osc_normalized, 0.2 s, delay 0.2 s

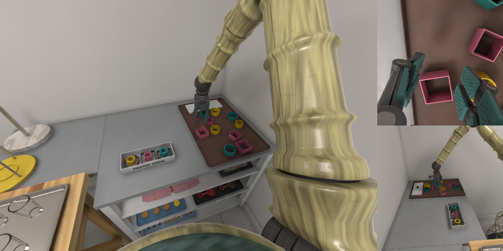R 733 -383 925, -2 1 -100, -37 -93 0, 56. Base. Head -24 41. Camera 127 -35 1479, 69 -31 -66, -41 -91 0

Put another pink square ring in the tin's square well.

[0.064, -0.172, -0.026, -0.005, 0.013, -0.046, 0.00, 0.000, 0.000, 0.000, 0.000, 0.000]
